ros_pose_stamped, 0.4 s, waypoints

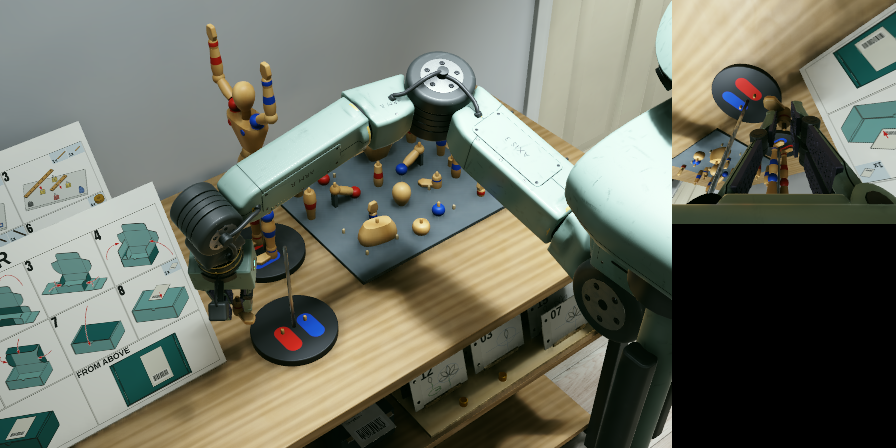R 642 343 115, 26 -19 -95, 60 80 0, 17. Base. Camera -206 700 1058, 63 -40 -66, -57 -82 -5
pose: {position: {x: 0.6417, y: 0.3427, z: 0.1150}, orientation: {x: 0.310, y: 0.937, z: -0.050, w: 0.155}}
gripper: {position: 0.0169}
base: {forward: 0.0000, left: 0.0000, turn_left: 0.000}

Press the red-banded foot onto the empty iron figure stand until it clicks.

pose: {position: {x: 0.6238, y: 0.2939, z: 0.0958}, orientation: {x: 0.300, y: 0.940, z: -0.048, w: 0.155}}
gripper: {position: 0.0000}
base: {forward: 0.0001, left: -0.0001, turn_left: 0.000}
